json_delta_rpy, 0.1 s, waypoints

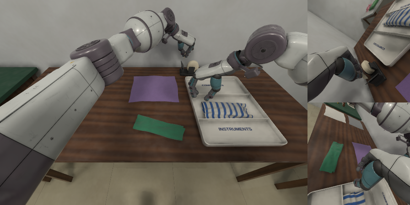R 600 -207 955, -6 -6 -100, 57 82 -8, 30, tips 21 33 153, 29 83 155, 6 83 154. L 981 -205 952, 33 -18 -93, 13 98 -15, 0, tips 20 -50 154, 29 -64 155, 6 -58 152. Base. Head 0 49. Camera 233 1 1322, 66 0 -75, 0 -100 0

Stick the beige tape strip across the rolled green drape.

{"right": {"position": {"x": 0.1, "y": -0.1, "z": 0.4}, "rotation": {"roll": 0.1, "pitch": 0.0, "yaw": -0.2}, "thumb": {"thumb_x": 0.0, "thumb_y": -0.1, "thumb_z": 0.0}, "index": {"index_x": 0.0, "index_y": 0.2, "index_z": 0.0}, "middle": {"middle_x": 0.0, "middle_y": 0.5, "middle_z": 0.2}}, "left": {"position": {"x": -2.7, "y": 0.0, "z": 19.0}, "rotation": {"roll": -0.3, "pitch": 0.2, "yaw": 0.2}, "thumb": {"thumb_x": 5.2, "thumb_y": -33.0, "thumb_z": -14.2}, "index": {"index_x": -1.1, "index_y": 23.7, "index_z": -10.3}, "middle": {"middle_x": 0.6, "middle_y": 4.9, "middle_z": -2.6}}, "base": {"forward": -0.1, "left": 0.0, "turn_left": 0.0}, "head": {"pan": 0.1, "tilt": -0.1}}
